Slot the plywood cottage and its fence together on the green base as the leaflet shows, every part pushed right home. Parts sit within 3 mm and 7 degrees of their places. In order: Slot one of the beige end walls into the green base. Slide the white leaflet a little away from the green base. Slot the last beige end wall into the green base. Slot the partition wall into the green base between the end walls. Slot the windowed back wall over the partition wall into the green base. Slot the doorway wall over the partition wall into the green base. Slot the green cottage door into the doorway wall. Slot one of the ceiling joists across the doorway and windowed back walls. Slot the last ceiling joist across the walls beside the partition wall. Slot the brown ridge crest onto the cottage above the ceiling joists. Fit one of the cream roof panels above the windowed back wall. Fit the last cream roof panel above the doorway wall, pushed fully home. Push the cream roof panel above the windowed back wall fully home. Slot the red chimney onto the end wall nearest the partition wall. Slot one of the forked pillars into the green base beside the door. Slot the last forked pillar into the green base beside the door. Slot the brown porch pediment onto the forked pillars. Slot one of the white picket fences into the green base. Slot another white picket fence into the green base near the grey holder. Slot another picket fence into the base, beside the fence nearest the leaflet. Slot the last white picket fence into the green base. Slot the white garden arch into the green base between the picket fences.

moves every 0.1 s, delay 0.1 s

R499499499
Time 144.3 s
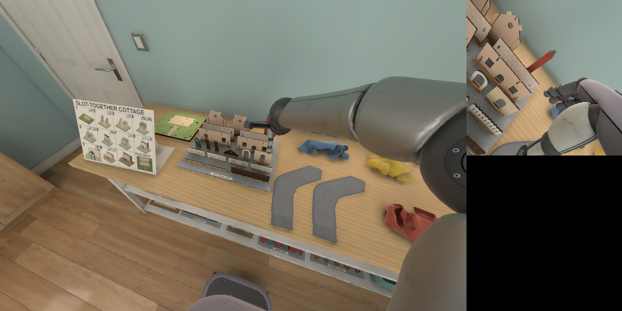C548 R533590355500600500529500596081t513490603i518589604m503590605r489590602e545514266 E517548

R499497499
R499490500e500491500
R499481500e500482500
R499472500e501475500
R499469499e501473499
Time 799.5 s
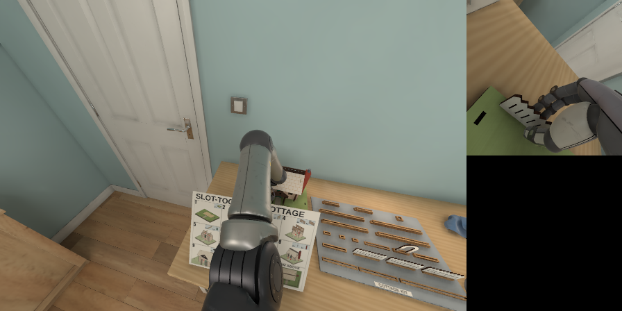C540 R524664373499600502409498542018t512524605i520555605m505555605r492534555e515560337 E425540

hold
R499496499
R499489499
R499482499
R499475499
R500471497
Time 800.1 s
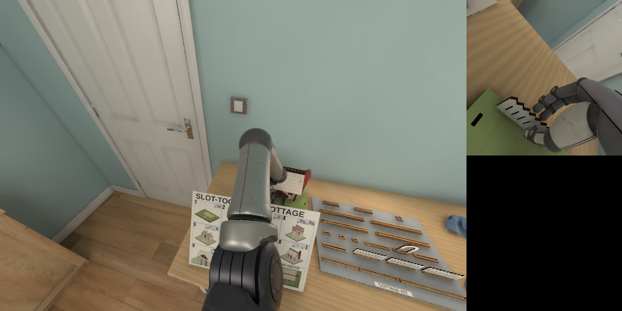C540 R524661373499600502409498542018t512524605i520555605m505555605r492534555e514558337 E425540

R501468493
R502470486500496500500e486481495
R502474480500491500500
R503480476500485500500
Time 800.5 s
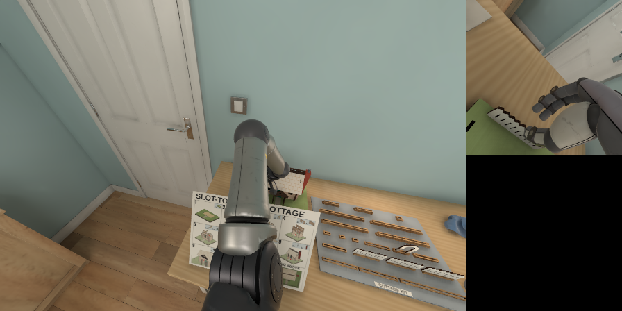C540 R524651371499600502409498541018t512524605i520555605m505555605r492534555e510551335 E425540

R503485476500481500500
R504489477499479500500
R503492478499478500500
R503493479499478500500
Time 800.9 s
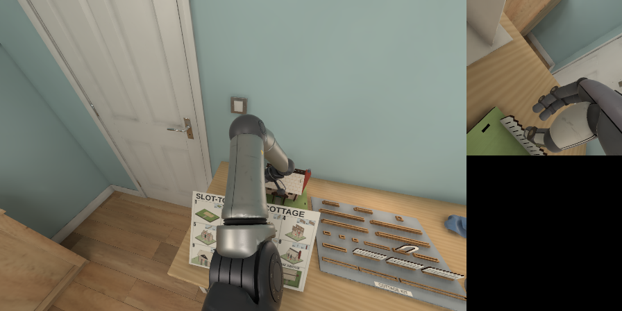C540 R526645363499600502402498522018t512524605i520555605m505555605r492534555e508547334 E425540

R502494480500479500500
R501495484500484500500
R500497490500490500500
hold
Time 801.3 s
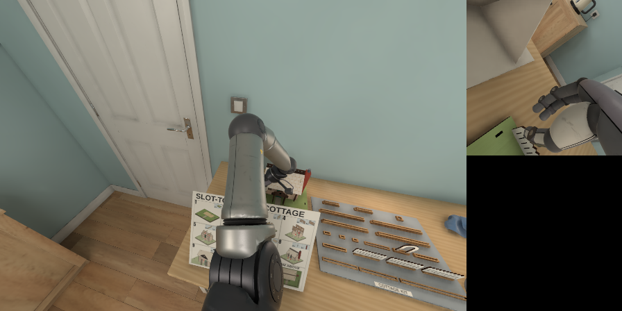C540 R527643357498600501400498498018t512524605i520555605m505555605r492534555e507546334 E425540

R500499498
hold
hold
B498500500
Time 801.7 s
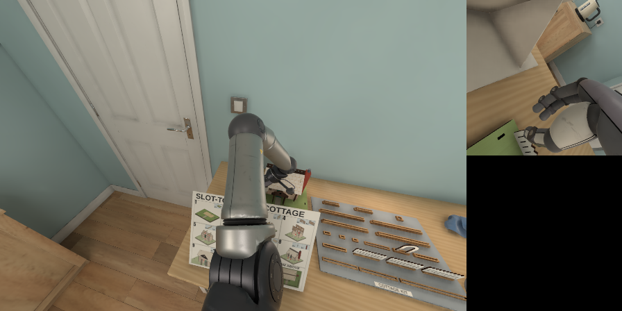C540 R527643356498600501400498494018t512524605i520555605m505555605r492534555e507546334 E425540

B491500500
B482500500
B472500500
B463500500
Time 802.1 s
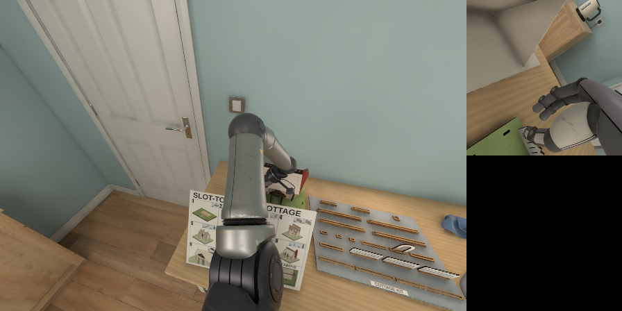C540 R528643355499600501400499494018t512524605i520555605m505555605r492534555e507546334 E425540

B455500500
B448500500
B442500500
B437500500
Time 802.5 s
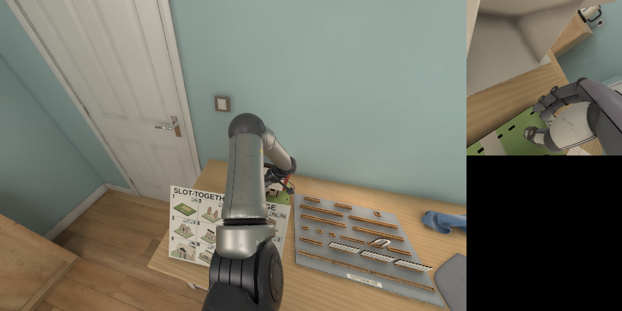C540 R527643356499600501400499494018t512524605i520555605m505555605r492534555e505546334 E425540

B434500499
B432500499
B431501500
B432501500
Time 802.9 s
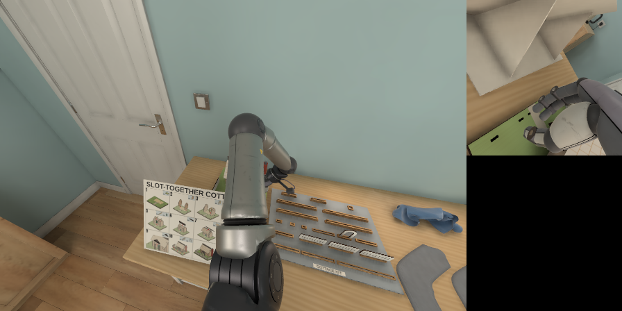C540 R527643356498600501400498494018t512524605i520555605m505555605r492534555e504546335 E425540

B434500500
B438500500
B442500500
B448500499
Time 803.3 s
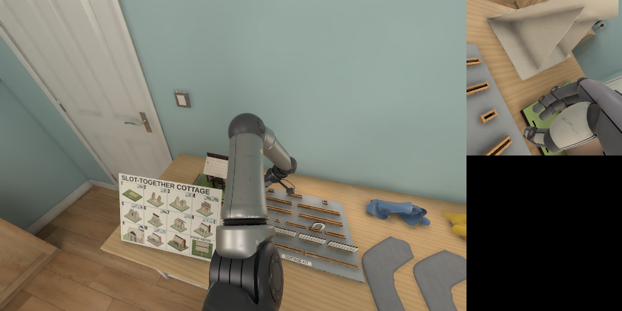C540 R527643356498600501400498494018t512524605i520555605m505555605r492534555e504546335 E425540

B455500499
B463500500
R497499500500500499500 B471500500
B480500500
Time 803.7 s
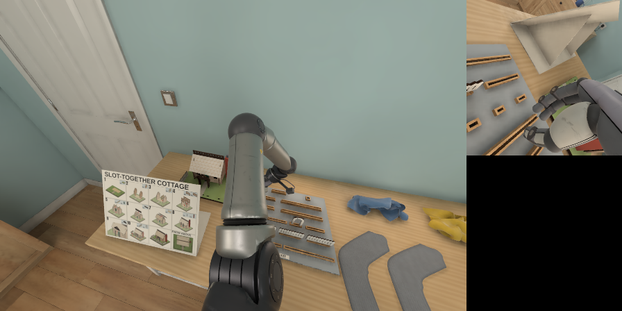C540 R526643356498600501400498494018t512524605i520555605m505555605r492534555e505546334 E425540

B490500500
hold
hold
hold
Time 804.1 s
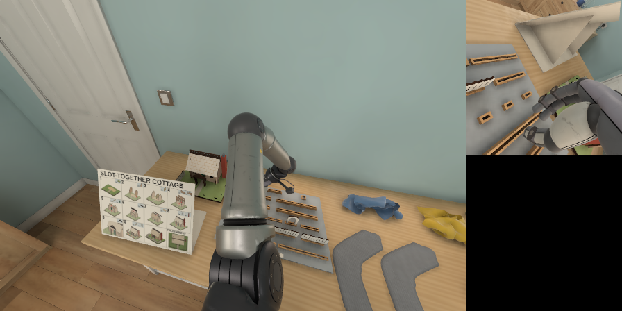C540 R526643356499600501400499494018t512524605i520555605m505555605r492534555e507546334 E425540

hold
R501499498500499500500
R500498495500495500500
R500497491500489500500
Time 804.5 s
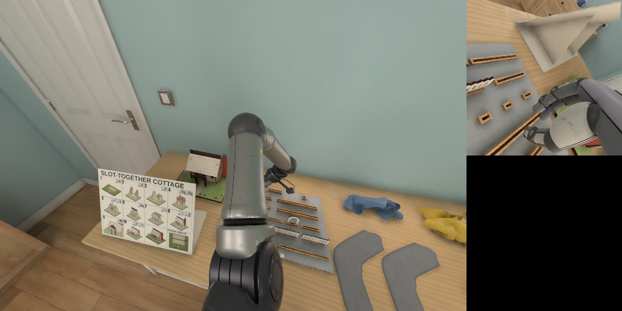C540 R527643356499600501400499493018t512524605i520555605m505555605r492534555e507546334 E425540

R501496486500484500500
R502496483500480500500
R502496481500478499500
R502497481500477499500
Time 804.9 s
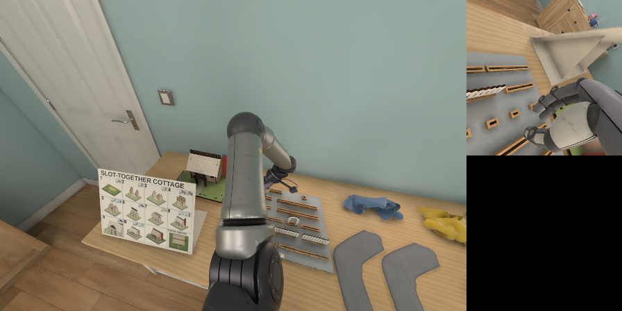C540 R528642351499600500403499474018t512524605i520555605m505555605r492534555e507546333 E425540

R502497482500477500500
R502498483500477500500e493500500
R502499483500477500500
R502501483500477499500
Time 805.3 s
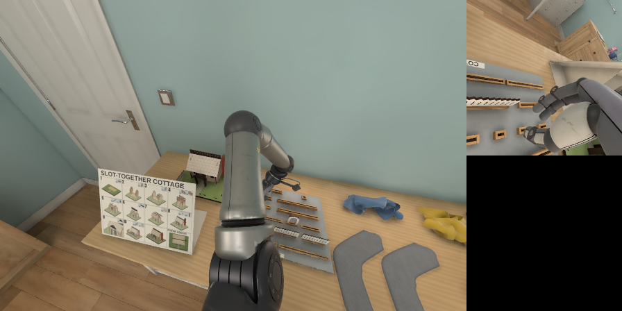C540 R529641345499600500414499449018t512524605i520555605m505555605r492534555e505544333 E425540

R501502483500477500500
R501503484500477500500
R501504484500477500500
R501506485500477499500
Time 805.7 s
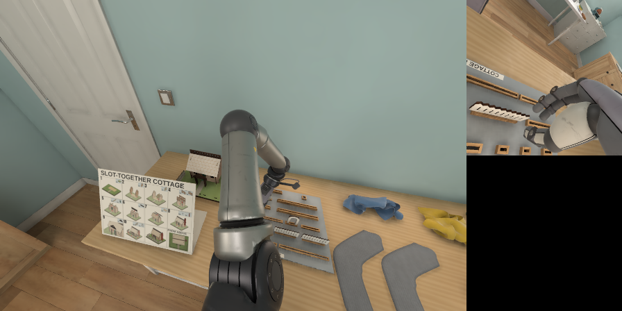C540 R529642340499600500431500427018t512524605i520555605m505555605r492534555e503544332 E425540

R501508486500477499500e491502500
R501511486500477499500
R501515488500477500500
R500519490500478500500
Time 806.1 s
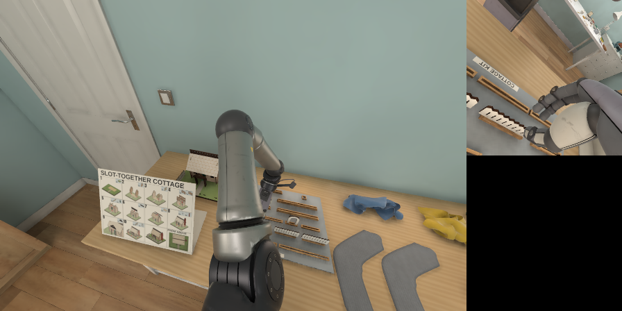C540 R530645335500600500454500411018t512524605i520555605m505555605r492534555e500544332 E425540

R500520493500482500500
R500518495500487500500
R500512497
hold
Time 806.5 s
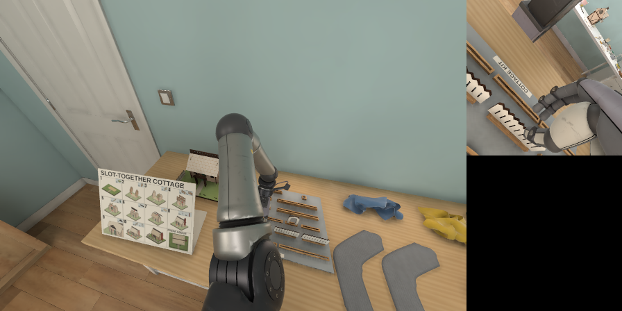C540 R530652333499600500473500404018t512524605i520555605m505555605r492534555e500546333 E425540

R499501499
hold
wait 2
R499506499500499499500
R498512500
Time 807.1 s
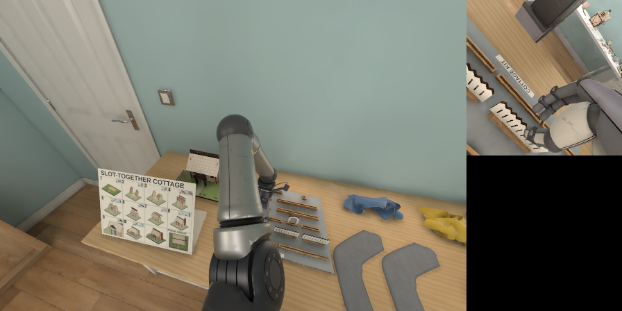C540 R530653333500600500474500403018t512524605i520555605m505555605r492534555e500547334 E425540

R498518500
R498519500t500505500i500496500m500496500
R499516499i500495500m500495500
R499512499t500505500i500495500
